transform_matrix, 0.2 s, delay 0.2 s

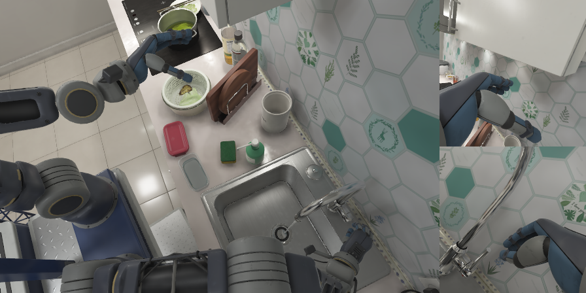R 826 -348 1040, 52 26 -81, 83 8 56, 4, tips 13 31 104, 18 48 105, 3 47 105, -11 49 103. L 623 107 1502, 84 -42 -34, -50 -85 -19, 81, tips 13 10 103, 18 -89 104, 3 -89 105, -11 -90 102. Camera 517 -273 1866, 13 42 -90, 84 -52 -12
right matrix: -0.212 0.827 0.521 0.826 0.962 0.084 0.258 -0.348 0.170 0.556 -0.814 1.040; gripper: 0.004; thumb: 0.013 0.031 0.104; index: 0.018 0.048 0.105; middle: 0.003 0.047 0.105; ring: -0.011 0.049 0.103
left matrix: 0.209 -0.499 0.841 0.623 -0.333 -0.845 -0.418 0.107 0.919 -0.193 -0.343 1.502; gripper: 0.081; thumb: 0.013 0.010 0.103; index: 0.018 -0.089 0.104; middle: 0.003 -0.089 0.105; ring: -0.011 -0.090 0.102

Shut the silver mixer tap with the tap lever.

right matrix: -0.403 0.817 0.413 0.806 0.915 0.345 0.210 -0.317 0.029 0.462 -0.886 0.992; gripper: 0.005
left matrix: 0.208 -0.498 0.842 0.623 -0.333 -0.845 -0.418 0.107 0.920 -0.193 -0.342 1.502
